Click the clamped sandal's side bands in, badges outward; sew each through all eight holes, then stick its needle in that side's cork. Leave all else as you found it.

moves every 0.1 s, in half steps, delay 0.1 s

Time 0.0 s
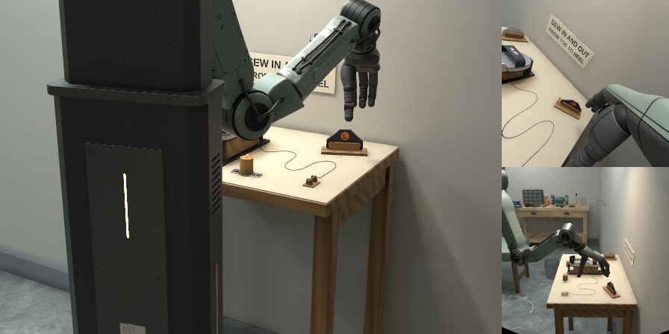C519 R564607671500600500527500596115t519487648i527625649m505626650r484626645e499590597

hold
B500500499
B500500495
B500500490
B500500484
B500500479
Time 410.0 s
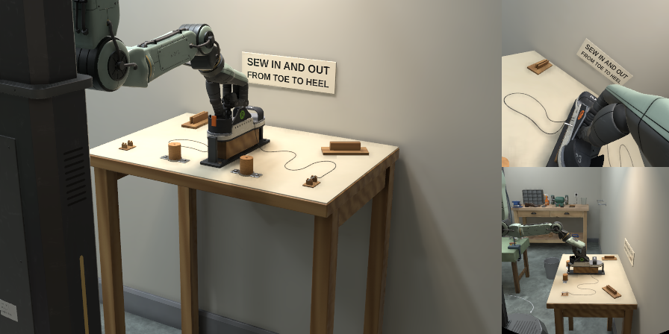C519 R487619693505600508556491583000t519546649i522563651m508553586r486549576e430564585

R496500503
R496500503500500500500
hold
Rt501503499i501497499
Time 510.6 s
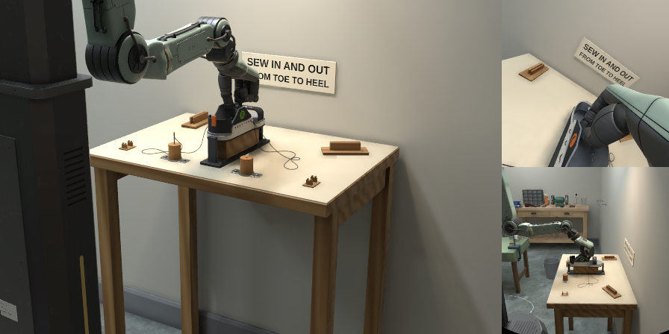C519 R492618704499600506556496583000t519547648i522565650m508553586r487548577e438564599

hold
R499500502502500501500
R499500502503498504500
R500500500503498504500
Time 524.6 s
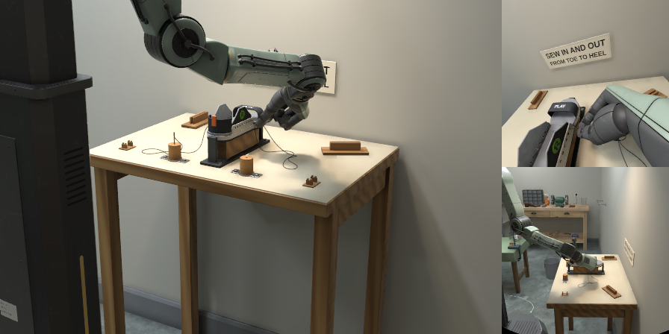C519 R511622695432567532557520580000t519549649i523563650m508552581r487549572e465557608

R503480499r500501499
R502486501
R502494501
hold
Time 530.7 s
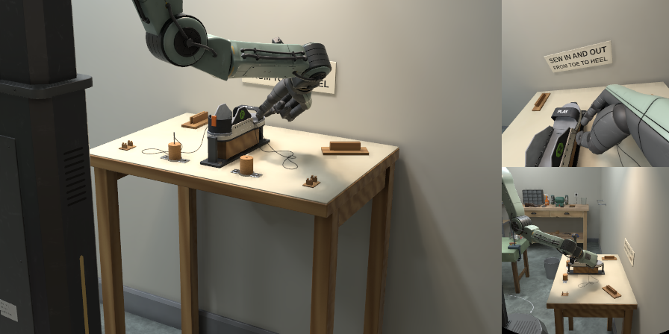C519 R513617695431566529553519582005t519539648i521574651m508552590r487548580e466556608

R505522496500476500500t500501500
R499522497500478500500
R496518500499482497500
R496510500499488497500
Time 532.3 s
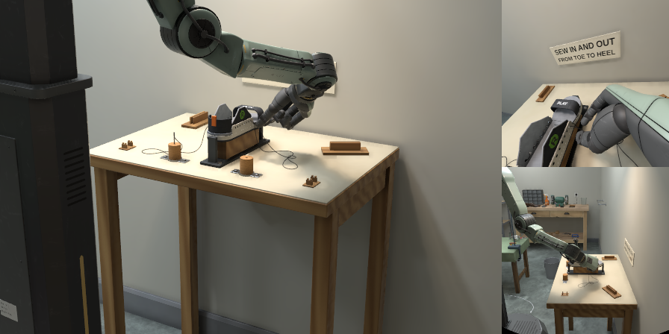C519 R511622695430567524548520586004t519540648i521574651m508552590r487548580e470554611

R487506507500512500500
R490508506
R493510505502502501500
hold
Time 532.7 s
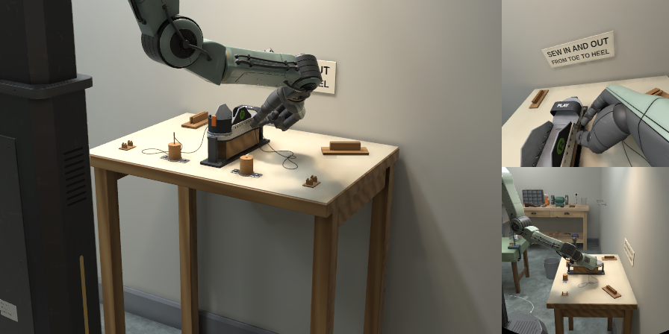C519 R509623697433567531557520580004t519540648i521574651m508552590r487548580e463557608

R497502501
hold
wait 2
R498498499t500501500i500498500
Rt500504500i500495500
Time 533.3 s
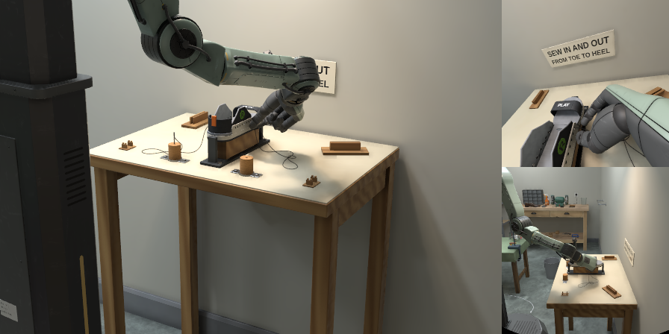C519 R508624698433567532557519580004t519540648i521574651m508552590r487548580e463557608

hold
R500500500t500504500i500495500
Rt500504500i501494500
Ri501494500
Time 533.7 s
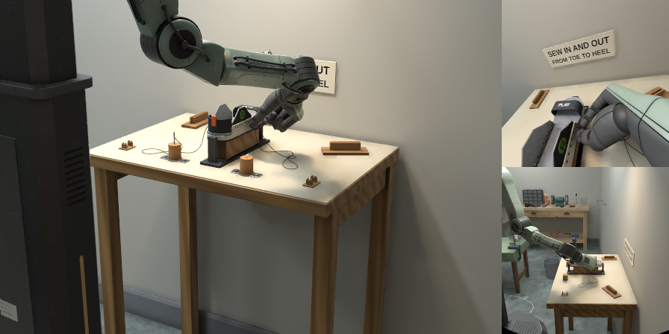C519 R508624697433567532557519580000t519544648i521569651m508552590r487548580e463557608

Rt500504500i501495499
R500500500t500504500i501496499
Rt500504500i501496499
Rt500504500i501495499
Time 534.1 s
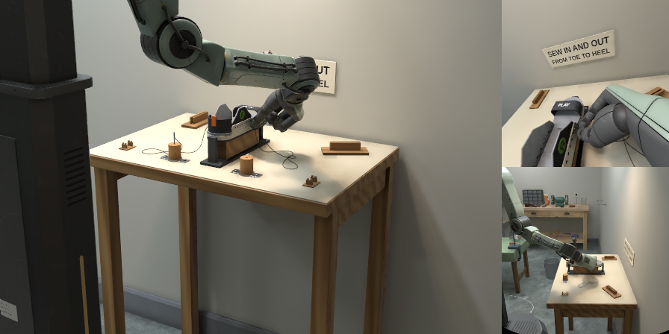C519 R508624697433567532557519580000t520547649i522564651m508552590r487548580e463557608

Rt500505500
Rt500506500
Rt500506498i500495498m500500499
Rt501510496i501490497m500500497r500500497
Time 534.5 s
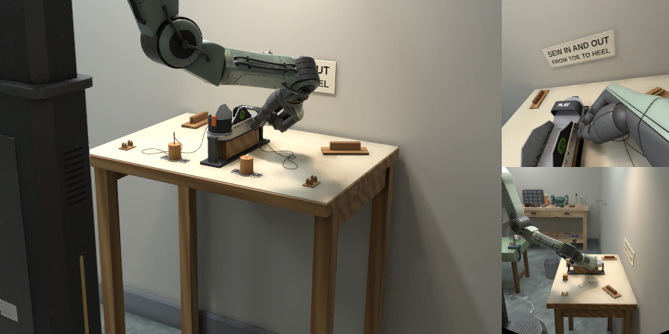C519 R508624697433567532557519580000t519549650i523563651m508552590r487548580e463557608

Rt502513496i502487496m500499496r500500496
Rt502512496m500500496
Rm500500496r500500497
Rt502513496m500500496r500500497
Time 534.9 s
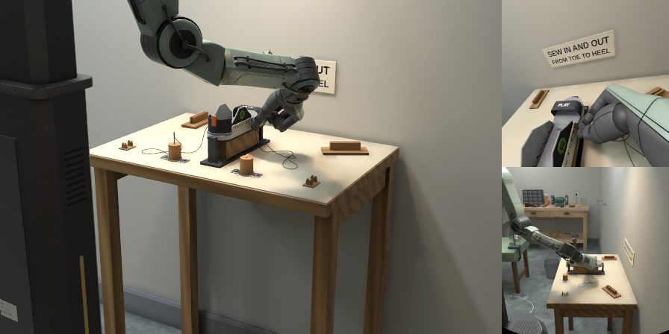C519 R508624697433567532557519580000t518549650i523562650m508552586r487549576e463557608

Rm500500496r500500497
Rm500500496r500501497
Rt502514496m500500496r500501497
Rm500500496r500501497
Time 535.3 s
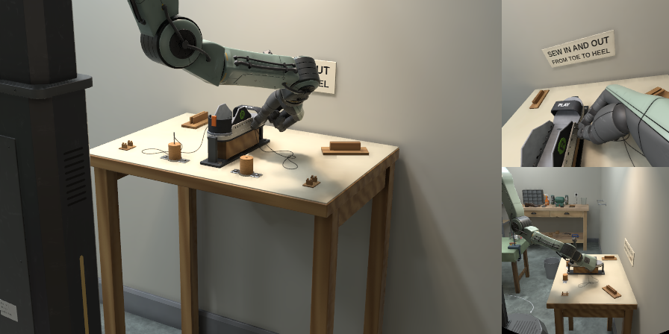C519 R508624697433567532557519580000t518548650i523561650m508552581r487549572e463557608

R500498500m500501497r500501497
R501492503
R503488504m500502499r500501498
R502486505r500502499
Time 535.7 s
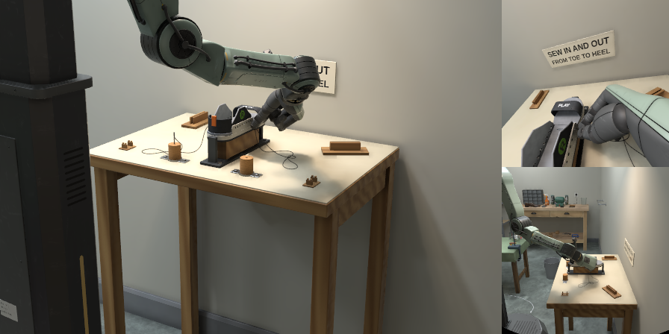C519 R508623698433567532557519580000t518548650i523561650m508553577r487550569e463557608

R501486507
R499490506
R499492506
R500494504t501502499i499501500m500499505r500498504
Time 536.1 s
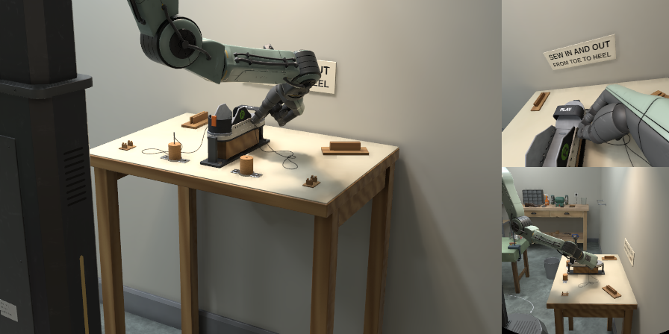C519 R508621699433567532557519580000t518548650i523561650m508554576r487552568e463557608

R503494504m500498508r500497507
R503494504t501503499m500499509r500497508
Rm500500507r500499507
Rm500500505
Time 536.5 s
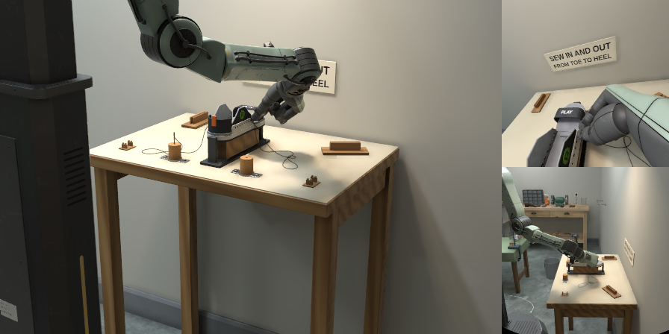C519 R508619700433567532557519580000t518546650i523561650m508552583r487549574e463557609

R500500500r500500503
Rt501504499i500502501m500500502
hold
hold
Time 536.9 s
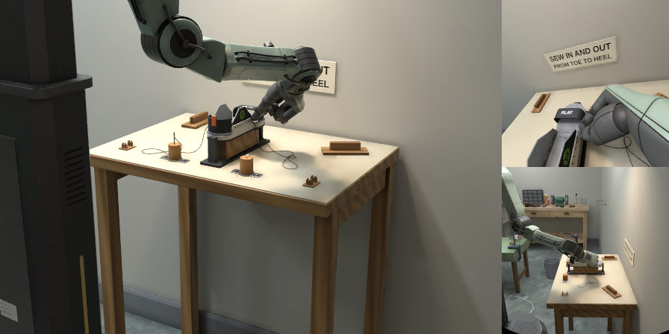C519 R508619700432567532557519580000t518546650i522562650m508552588r487549579e463557609

Rt501505498i500497499
Ri500496499m500500499r500500499
Rm500500498
Rt501505499i501495499m500500497r500500498
Rm500500497r500500497
Rt501505499i501496499
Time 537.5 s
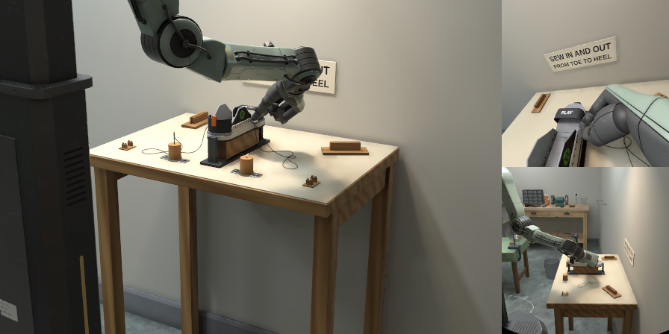C519 R508619700433567532557519580000t518548649i522563651m508553587r487549578e463557609

Rt501504499i500497499
Rt501503499i500497499m500500501r500500501
Rt501502499i500499500
Rt501502499i500501500m500500502r500500502
Rm500500502r500500502
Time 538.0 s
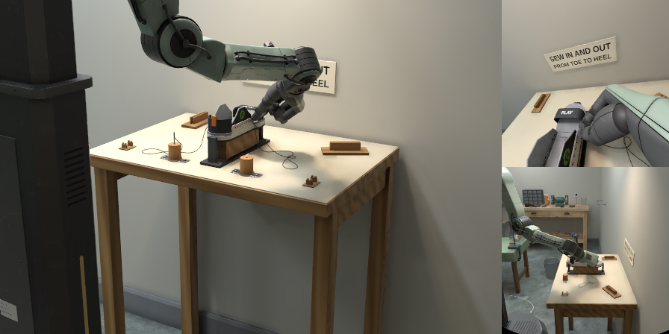C519 R508619700432567532557519580000t518547649i522562650m508553586r487549577e463557609

Rt501505498i501496498m500500501r500500501
Rm500500498r500500498
R503498499i501495499m500500496r500500497
R504498500i501496499r500500497
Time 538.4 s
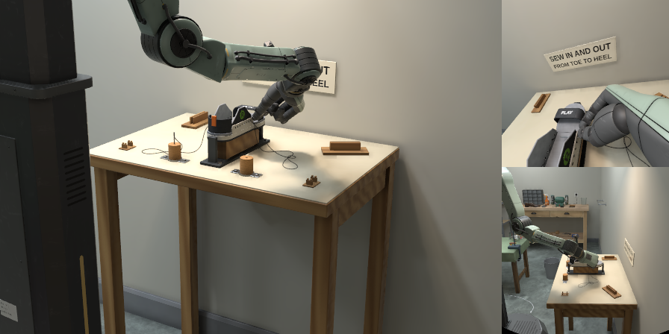C519 R508619700432567532557519580000t518549648i522564650m508553588r487549578e463557609

R504498500m500500497r500501497
R504498500
R504498500
hold
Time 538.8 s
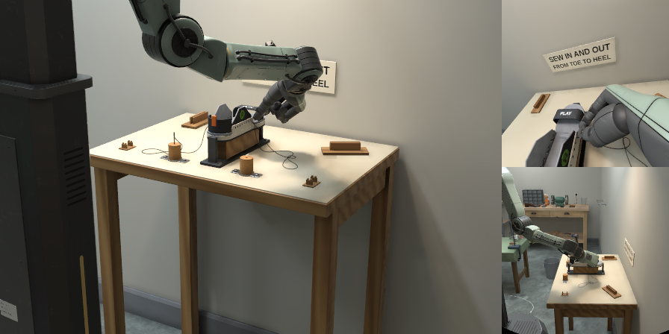C519 R509619700432566532557519580000t518549648i523563650m508553583r487550574e464557609

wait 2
Ri500497499
hold
Rt501503499
Ri501497499
hold
R501500498501502498500
R500502491509510496500t501500499i500501500m500500501r500499501
R500506484517518494500t500493500i499507501m500500505r500499504
